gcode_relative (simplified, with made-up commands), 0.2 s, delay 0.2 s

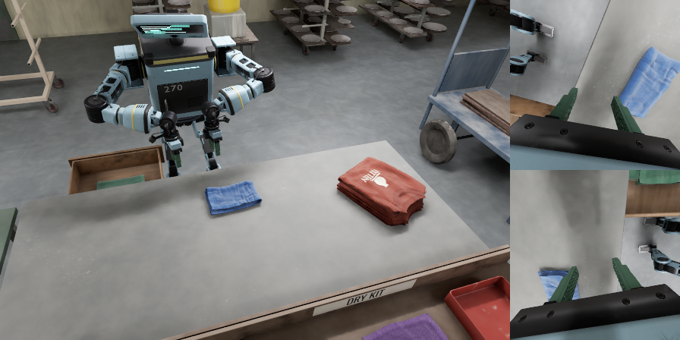R 492 -123 948, 14 3 -99, -98 -15 -14, 62. L 462 70 948, 14 2 -99, 98 15 14, 62. Base. Camera 1786 -219 2004, -70 27 -66, 33 94 3

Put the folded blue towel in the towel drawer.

M100 (base) 7.1 20.9 0.8
